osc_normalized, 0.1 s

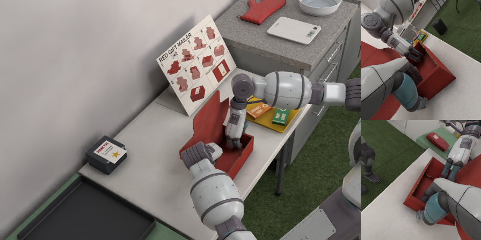R 608 -125 31, 1 -25 -97, -4 97 -25, 4, tips 20 43 153, 28 67 153, 5 68 153. L 643 71 49, 32 -3 -95, -4 100 -5, 43, tips 21 -24 153, 30 -88 154, 6 -87 154. Base. Camera 22 942 1338, 46 -55 -69, -81 -58 -8

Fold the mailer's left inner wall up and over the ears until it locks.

[0.000, 0.000, 0.000, 0.000, 0.000, 0.000, 1.00, 0.000, 0.000, 0.000, 0.000, 0.000, 0.000, 0.000, 0.000, 0.000, -0.004, 0.008, -0.015, 0.009, -0.112, 0.000, 0.37, 0.000, -0.011, -0.001, 0.000, 0.010, 0.000, 0.000, 0.012, 0.000, 0.000, 0.000, 0.000]
